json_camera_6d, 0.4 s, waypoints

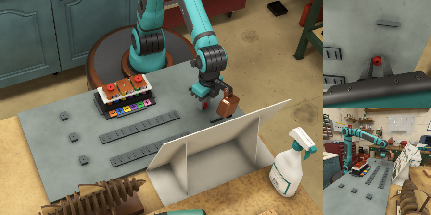R 151 -13 1812, -5 64 77, 71 -52 48, 25. Base. Camera 1411, 5 -64 -77
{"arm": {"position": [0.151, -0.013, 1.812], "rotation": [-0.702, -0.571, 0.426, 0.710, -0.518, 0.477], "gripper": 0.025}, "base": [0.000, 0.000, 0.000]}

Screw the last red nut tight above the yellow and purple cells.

{"arm": {"position": [0.087, -0.057, 1.770], "rotation": [-0.923, -0.323, 0.209, 0.381, -0.697, 0.607], "gripper": 0.000}, "base": [0.000, 0.001, 0.000]}
